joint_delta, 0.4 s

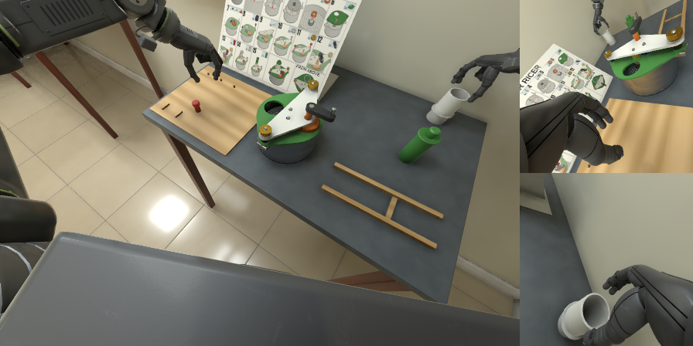R joints 94 45 -103 36 116 -52 -27, 687 -450 111, 0 0 -100, 98 20 0, 63, tips 13 2 104, 20 77 106, 5 77 105, -9 33 55, -18 33 50. L joints 104 55 -105 87 120 -56 -38, 569 231 147, 0 -1 -100, -48 88 -1, 33, tips 13 -17 105, 20 -62 105, 5 -63 105, -8 -34 55, -18 -32 50. Torso joints 683. Base. Head 10 60. Camera 120 11 486, 49 9 -87, 17 -98 0

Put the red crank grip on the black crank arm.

R500501500501500501500501t500500500i501500500r500500500l500500500 L384488535335575440229499t500500500i500500500m500500500r500501500l500500500 B500500500
